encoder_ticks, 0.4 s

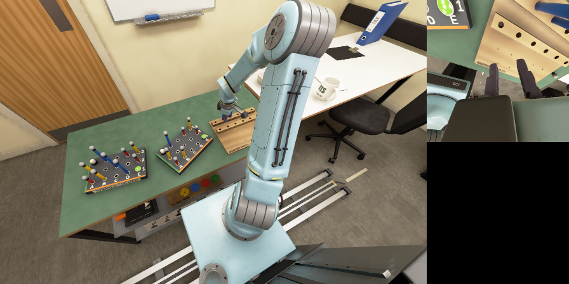R joints 41 29 29 120 -35 42 -45, 463 -133 139, 0 0 -100, 63 -78 1, 30. Torso joints 480. Camera 5 154 698, 52 -25 -81, -43 -90 0
2515,2376,2380,3418,1653,2526,1535,30,480

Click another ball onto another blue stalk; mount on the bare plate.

2651,2433,2386,3365,1607,2538,1288,30,480
